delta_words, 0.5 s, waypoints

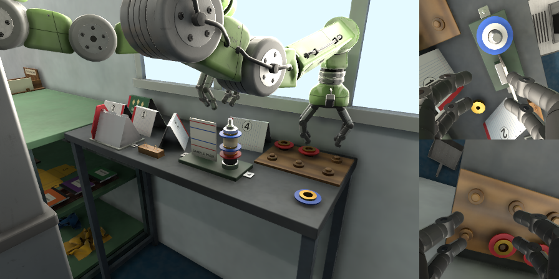R 295 294 699, -1 100 0, -95 0 31, 58, tips 19 -37 147, 18 37 147, -18 38 147, -18 -37 147. L 22 206 772, 0 100 0, -86 0 -51, 41, tips 19 28 147, 18 -28 147, -18 -28 147, -18 28 147. Base. Camera 384, -1 38 92, 100 3 0

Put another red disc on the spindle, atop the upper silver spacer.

R left 2 down 33 away 82 cw 18 open 1t500500500i500501500m500501500r500499500 L left 57 down 29 away 123 ccw 21 close 1t500500500i500500500m500500500r500500500 B500500500
